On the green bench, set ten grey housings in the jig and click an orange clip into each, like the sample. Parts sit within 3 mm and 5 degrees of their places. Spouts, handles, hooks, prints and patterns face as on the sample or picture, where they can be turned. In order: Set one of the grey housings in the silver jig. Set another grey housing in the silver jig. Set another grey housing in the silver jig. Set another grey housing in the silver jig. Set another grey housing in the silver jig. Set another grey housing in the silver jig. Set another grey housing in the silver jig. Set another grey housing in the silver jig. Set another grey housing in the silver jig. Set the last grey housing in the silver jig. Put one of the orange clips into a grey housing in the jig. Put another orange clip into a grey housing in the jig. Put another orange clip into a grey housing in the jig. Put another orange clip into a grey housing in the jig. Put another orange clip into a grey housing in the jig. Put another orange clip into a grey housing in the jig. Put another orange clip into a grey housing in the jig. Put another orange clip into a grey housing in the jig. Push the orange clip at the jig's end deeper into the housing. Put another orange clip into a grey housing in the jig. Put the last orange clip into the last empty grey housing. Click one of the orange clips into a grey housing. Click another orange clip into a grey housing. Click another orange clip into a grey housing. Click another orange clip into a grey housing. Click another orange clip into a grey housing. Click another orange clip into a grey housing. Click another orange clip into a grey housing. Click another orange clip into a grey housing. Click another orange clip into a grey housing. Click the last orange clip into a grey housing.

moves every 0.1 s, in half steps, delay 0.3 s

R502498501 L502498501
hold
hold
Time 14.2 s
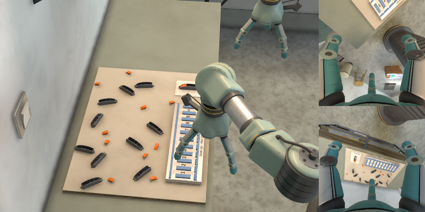C545 R580745562500600500468500405142t500418647i571541647m429541647e629696611 L533753462500600500532500595142t500582647i571459647m429459647e571699403

L504496499
hold
R504498499 L504496499
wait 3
Rt500501500i499500500m501500500
R502510499t500509500i492496500m508496500
R502528499t500512500i490494500m510494500
R502560501t500511500i491494500m509494500
R504586501t500508499i491495499m509495499
R504602501t500506500i491495500m509495500
R502602501t500505500i491495500m509495500
R502584501t500506500i490494500m510494500
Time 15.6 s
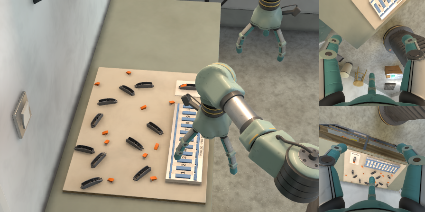C545 R580751562500600500468500405123t500430647i560535647m440535647e629699612 L533753462500600500532500595142t500582647i571459647m429459647e571699403

R504560499t500507500i490494500m510494500
R504530499t500508500i490494500m510494500
Rt500508500i490494499m510494499
Rt500508500i490494495m510494495
Rt500508500i490494491m510494491
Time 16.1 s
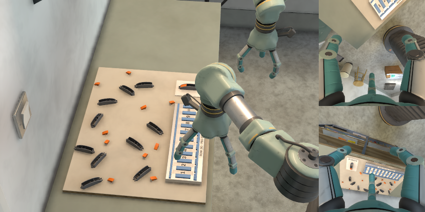C545 R580770562500600500468500405095t500440647i546527647m454527647e628712613 L532753462500600500532500595142t500582647i571459647m429459647e571699403

Rt500508500i488493487m512493487
Rt500511495i490494490m510494490
Rt500512492i490494494m510494494
Rt500512489i491495498m509495498
R504496501t500513490i495497500m505497500
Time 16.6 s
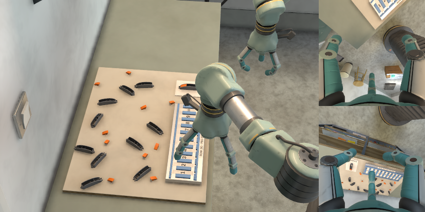C545 R580771562500600500468500405061t500452647i529517636m471517636e628713613 L532753462500600500532500595142t500582647i571459647m429459647e571699403

Rt500510493i495497500m505497500
R504496501t500508497
Rt500505499
Rt500505500
Rt500504500
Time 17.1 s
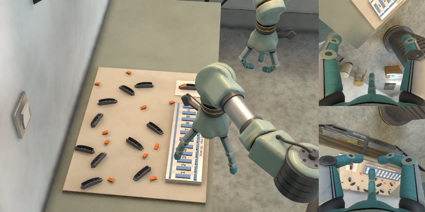C545 R580771562500600500468500405033t500472633i520511633m480511633e628713614 L532753462500600500532500595142t500582647i571459647m429459647e571699403

Rt500504499i498499499m502499499
Rt500503500i500500499m500500499 B502500503
Ri501500500m500501500 B507500510
Ri501501500m499501500 B515501522
B524502534
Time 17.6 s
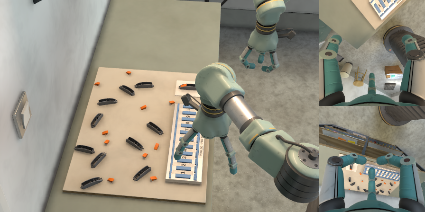C545 R580771562500600500468500405025t500478632i517510632m483510632e628713614 L532753462500600500532500595142t500582647i571459647m429459647e571699403

B533503546
B539504555
B544505563
B548506569
B552506574
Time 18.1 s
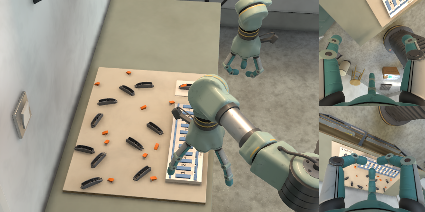C545 R563770554500600500478500402026t500479633i518511632m482511632e609713610 L526752449500600500522500598142t500582647i571459647m429459647e571699396

B553506576
B552506576
B551506573
B548506569
B544505563
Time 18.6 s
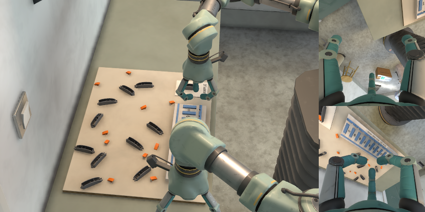C545 R525771526500600500503500400026t500479633i518511632m482511632e557713594 L516753416500600500497500600142t500582647i571459647m429459647e572699376

B538504555
B532503545
B524502534
B516501523
hold
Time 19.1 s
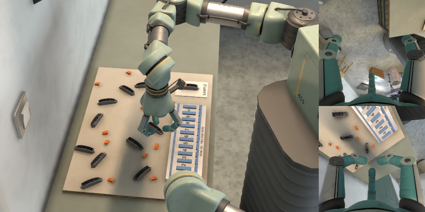C545 R498771494500600500525500403026t500479633i518511632m482511632e513713566 L514753384500600500475500597142t500582647i571459647m429459647e579699357

hold
hold
hold
hold
hold
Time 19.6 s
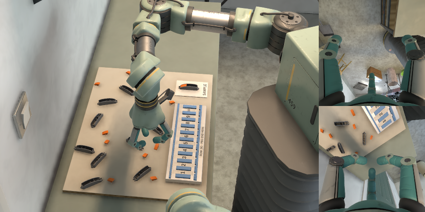C545 R493770486500600500531500405026t500479633i518511632m482511632e501713556 L515753377500600500469500595142t500582647i571459647m429459647e582698352

hold
hold
hold
hold
hold
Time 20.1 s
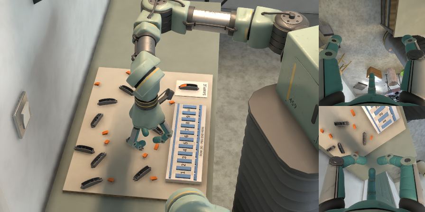C545 R493771486500600500531500405026t500479633i518511632m482511632e501713556 L514753377500600500469500595142t500582647i571459647m429459647e581699353

hold
hold
R501498502500496500500
R499498504500480500500
R498498507500460500500
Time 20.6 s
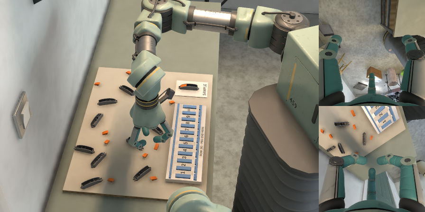C545 R493770486500600500531500405026t500479633i518511632m482511632e501713556 L515753377500600500469500595142t500582647i571459647m429459647e581699353

R494498510500432500500
R491496513500412500500
R487496514498398501500
R486498516498392501500
R486506516500390500500
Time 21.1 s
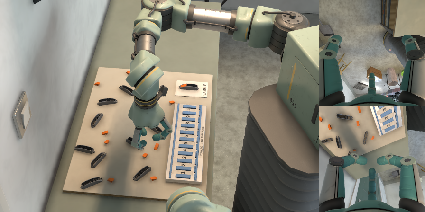C545 R492771487500600500555500417026t500479633i518511632m482511632e501712556 L515753377500600500469500595142t500582647i571459647m429459647e581699353

R486516516501390502500
R488546516500390500500
R488578516500390500500
R488620516500390500500
R487646514500394500500
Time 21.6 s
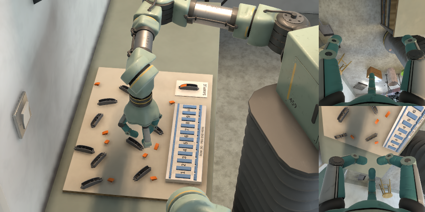C545 R489772490500600500598500482026t500479633i518511632m482511632e502708559 L515753377500600500469500595142t500582647i571459647m429459647e581699353

R489652513498408501500
R492636510498426501500
R496600507499452502500
R501566504
R502532501501492502500
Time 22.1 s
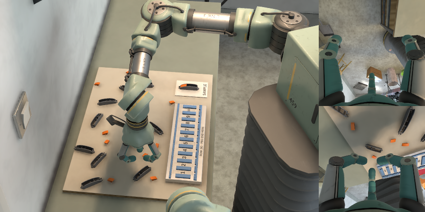C545 R486800493501600500583499556026t500479633i518511632m482511632e502718558 L515753377500600500469500595142t500582647i571459647m429459647e581699353

R502512501
hold
hold
R502508501
R504518499498500501500
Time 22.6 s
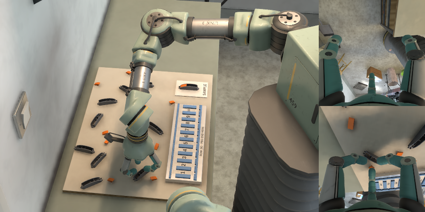C545 R485812493500600500573500569026t500479633i518511632m482511632e502727556 L515753377500600500469500595142t500582647i571459647m429459647e581699353

R504526499
R504526499
R502518501
R501512502
R501504502
hold
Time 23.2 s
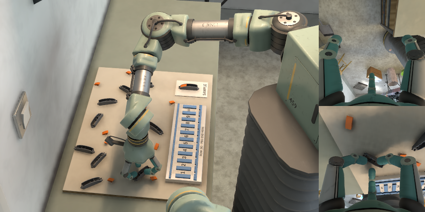C545 R485816493500600500573500569026t500479633i518511632m482511632e502729556 L515753377500600500469500595142t500582647i571459647m429459647e581699353

hold
Rt500504499i497498500m503498500
Rt500505499i491495500m508495500
Rt500505500
R502494501t500504500i496497500m504497500
R504482501t500503500i500501499m500501499
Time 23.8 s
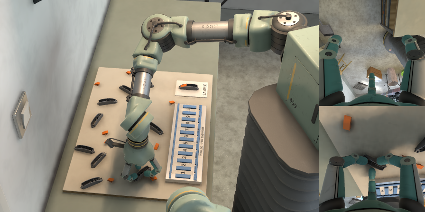C545 R485818493500600500573500569023t500481632i517510632m483510632e502730556 L515753377500600500469500595142t500582647i571459647m429459647e581699353

R507466502500504500500t500504500
R523446502498516499500t500499500i496499498m504499498
R545436504495534497500t500501499i493496497m507497497
R574448505490556494500t500500498i492496496m508496496
R597468507488574493500
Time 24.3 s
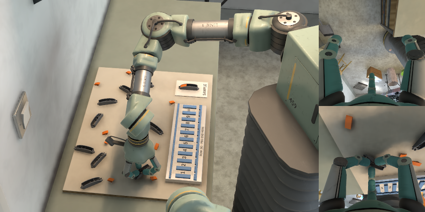C545 R486815493500600500573500568014t500487632i514508633m485508633e502729556 L515753377500600500469500595142t500582647i571459647m429459647e581699353

R612488507485586490500t500501499
R614498506484588488500
R599510506486578487500e525548539
R580520505491564488500
R551522503494540491500
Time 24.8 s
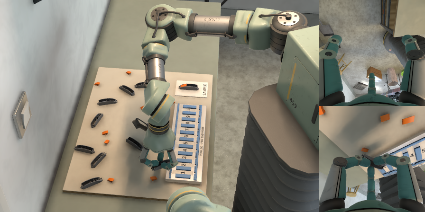C545 R504806493502600491596501527012t500488631i514505633m486506633e505729566 L515753377500600500469500595142t500582647i571459647m429459647e581699353

R529518500497522497500
R511510501
R504504501500502500500
hold
hold
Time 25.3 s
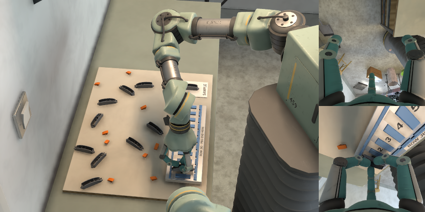C545 R517810494503599484599495490012t500488630i514505633m486506633e510738572 L515753377500600500469500595142t500582647i571459647m429459647e581699353

hold
hold
R502498501
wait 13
R502500501501504498500
R502504501503508495500
R502506501501508496500
R501508502
